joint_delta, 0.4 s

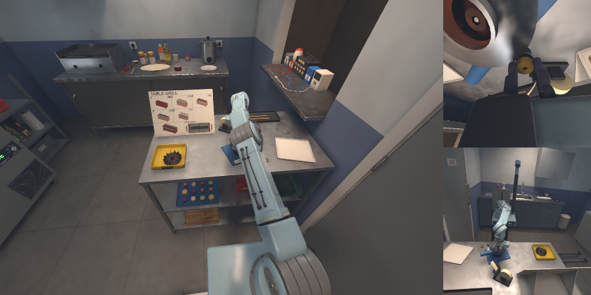R joints -10 72 -37 35 7 95 158, 777 5 984, 1 0 -100, 30 95 0, 24. Torso joints 591. Base. Head -6 44. Camera 21 177 1582, 71 -7 -70, -10 -100 0

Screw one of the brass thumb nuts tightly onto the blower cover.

R493499482511518497593494
